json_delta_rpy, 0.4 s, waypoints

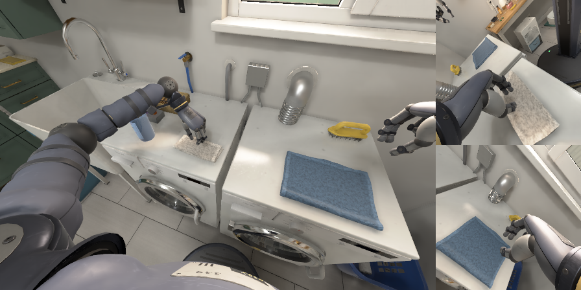R 429 -330 271, 0 0 -100, 100 1 0, 24, tips 15 27 125, 24 66 125, 6 66 125, -10 40 66, -22 39 60. L 522 198 64, -1 -3 -100, 38 92 -3, 24, tips 15 -27 124, 23 -66 125, 6 -66 125, -10 -40 66, -21 -39 59. Base. Head 12 50. Camera 126 16 535, 63 13 -77, 21 -98 0

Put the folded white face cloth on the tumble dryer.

{"right": {"position": {"x": -0.2, "y": 0.4, "z": -0.3}, "thumb": {"thumb_x": 0.1, "thumb_y": -0.2, "thumb_z": 0.3}, "index": {"index_x": 0.1, "index_y": 0.7, "index_z": 0.5}, "middle": {"middle_x": 0.1, "middle_y": 0.3, "middle_z": -0.1}, "ring": {"ring_x": -0.1, "ring_y": 0.3, "ring_z": -0.7}, "little": {"little_x": 0.4, "little_y": 0.4, "little_z": -0.7}}, "left": {"position": {"x": 1.9, "y": 0.2, "z": -7.9}, "grip": 0.36, "thumb": {"thumb_x": 0.0, "thumb_y": 9.0, "thumb_z": 0.0}, "index": {"index_x": 0.0, "index_y": -9.0, "index_z": 0.0}, "middle": {"middle_x": 0.0, "middle_y": -9.0, "middle_z": 0.0}, "ring": {"ring_x": -0.1, "ring_y": 0.1, "ring_z": 0.0}, "little": {"little_x": -0.4, "little_y": -0.1, "little_z": -0.7}}}
